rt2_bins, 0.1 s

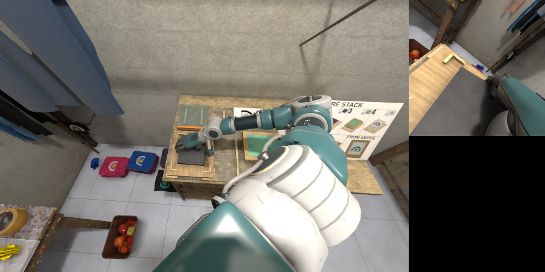R 407 -235 36, 0 1 -100, 69 72 0, 96, tips 20 -23 116, 21 125 111, 4 125 112, -12 126 108, -29 121 88. Base. Head -41 57. Camera 104 -51 734, 41 -35 -84, -66 -75 0

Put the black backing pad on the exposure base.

0 128 128 128 128 128 128 0 127 129 128 128 128 128 128 128 128 128 128 128 128 128 128 128 128 128 128 128
